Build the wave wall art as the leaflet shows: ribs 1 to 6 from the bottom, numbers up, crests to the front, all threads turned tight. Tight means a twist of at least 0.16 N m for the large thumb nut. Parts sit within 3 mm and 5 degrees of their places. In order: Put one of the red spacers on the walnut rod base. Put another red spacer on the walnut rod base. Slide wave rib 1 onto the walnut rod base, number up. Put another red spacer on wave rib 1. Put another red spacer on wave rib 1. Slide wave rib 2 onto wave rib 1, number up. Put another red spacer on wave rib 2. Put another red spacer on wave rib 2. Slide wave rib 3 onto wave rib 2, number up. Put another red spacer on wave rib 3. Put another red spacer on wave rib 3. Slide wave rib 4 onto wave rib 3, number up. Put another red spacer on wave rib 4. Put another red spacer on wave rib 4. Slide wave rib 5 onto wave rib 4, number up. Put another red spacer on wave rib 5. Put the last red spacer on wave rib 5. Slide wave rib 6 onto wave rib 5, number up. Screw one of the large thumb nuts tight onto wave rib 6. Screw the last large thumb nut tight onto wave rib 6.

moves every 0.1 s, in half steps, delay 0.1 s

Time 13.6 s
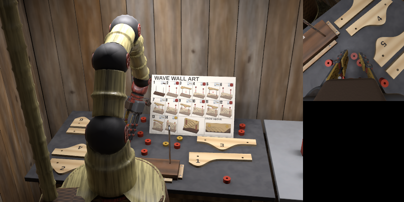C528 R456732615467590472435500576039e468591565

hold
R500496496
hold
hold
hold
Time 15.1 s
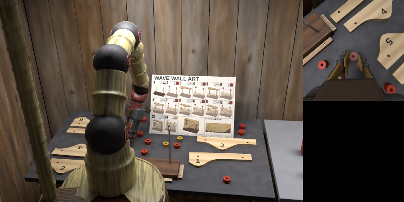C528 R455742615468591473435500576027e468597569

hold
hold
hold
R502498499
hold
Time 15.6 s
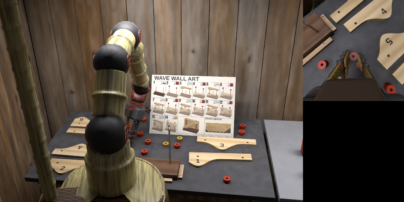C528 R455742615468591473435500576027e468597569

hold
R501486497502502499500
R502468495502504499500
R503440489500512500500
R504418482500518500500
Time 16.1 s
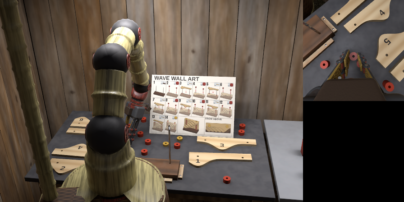C528 R456738615468591474437500578027e468595567

R503404477500524500500
R503400473498528501500
R504400470497532502500
R505402468497534502500
R504404463498534501500
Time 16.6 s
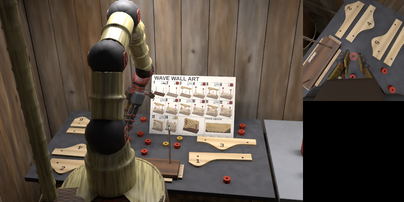C528 R457710607461591485463499593027e469570547

R506406458498534501500
R506410450498534501500
R506414441498532501500
R504426431497530502500
R504438422497528502500
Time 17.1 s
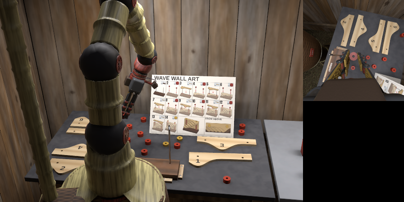C528 R458689595458591497491499600027e468555526

R505460419498524501500
R504478422498520501500
R501492442497512499500
R501498465497506499500
R500500484
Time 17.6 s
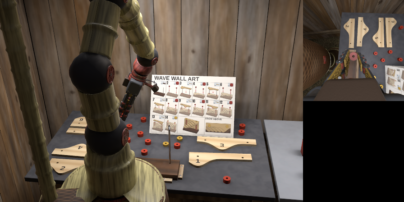C528 R458682576458591505509499600027e464546503

R502500495
hold
hold
hold
hold
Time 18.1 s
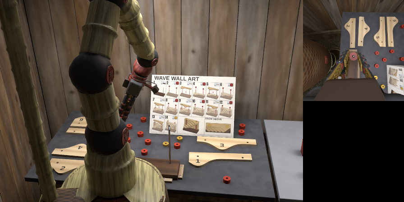C528 R458682575458591504510500600027e464546502

R499504498
R497512499501500502500
R499514498
R502512499
R501512497
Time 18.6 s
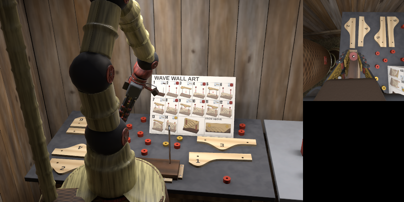C528 R458686576457590504510500600027e465547505

R501516497
R501526497
R501540497
R501562497
R501578497
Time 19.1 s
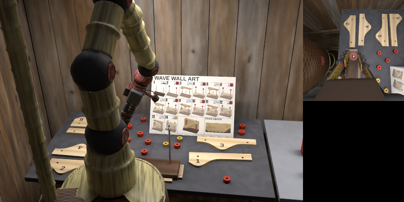C528 R458694575457590504510500600027e466550509

R501588497e522542568
R501590497502502499500e521548569
R501590497e521550566
R500588496
R501580497
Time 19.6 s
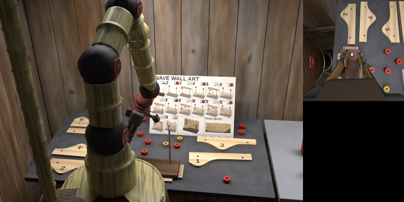C528 R458721576457590504510500600027e473564529

R501572497
R501556497
R501538497502500499519
R501518497
hold
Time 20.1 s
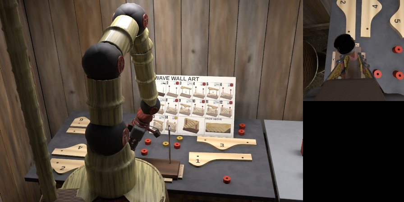C528 R458735575457590504510500600027e476574536

hold
hold
hold
hold
hold
hold
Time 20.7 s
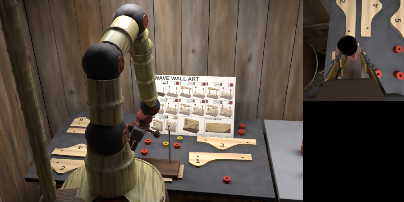C528 R458735575457590505510500600046e476575537

hold
R501484497
R499466498
R499436498500502500500
R499414498500504500500
R498400497500504500500
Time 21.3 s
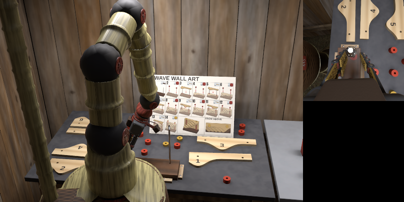C528 R458723575458590506512499599046e473566529

R498394497498504501500
R502392499498506501500
R505394502498506501503
R513394502498506501500
R521398504498506501500
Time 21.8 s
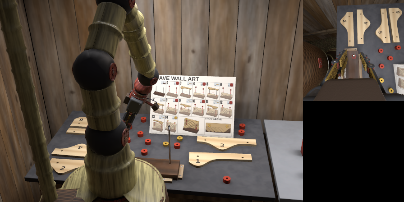C528 R458698575458590508517499599046e468552513

R532414512498506501500
R543434519498504501500
R554464527498504501500
R560492533500504500500
R558526538500506500500
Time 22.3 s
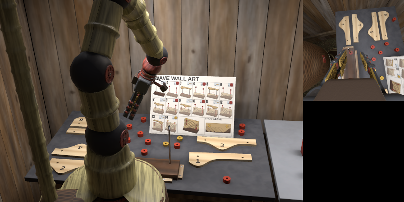C528 R469681580458590510522500598049e467546504

R555552540500506500500
R545574539500508500500
R531588535501508497500
R517596530501508497500
R507598524502508499500
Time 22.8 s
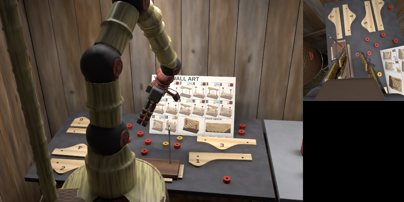C528 R481699591459590511527501596049e478555521

R496600518503508498500
R490600515502506496500
R485594511501506497500
R483582507502506499500
R489558501
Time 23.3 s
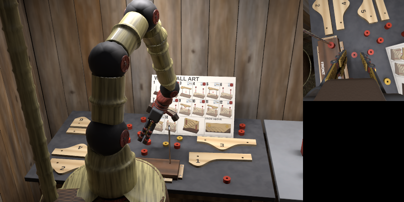C528 R480725596459591513532501595049e484571537

R495534498
R498514497
hold
hold
hold
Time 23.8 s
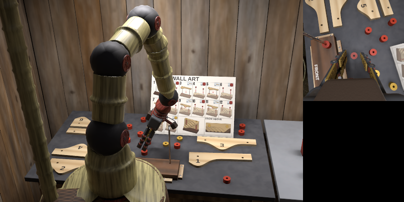C528 R479732596460590514533500594049e486577541

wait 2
R497498499
Re500498512
hold
R497496499
hold
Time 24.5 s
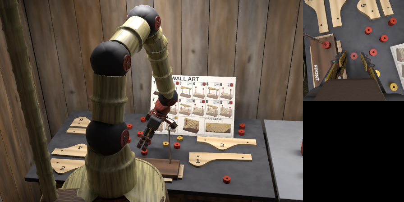C528 R479733596460591514534500594049e486577542

R499500498
R499514498
R500530500
R497536499
R499532498500500500467
R499522498
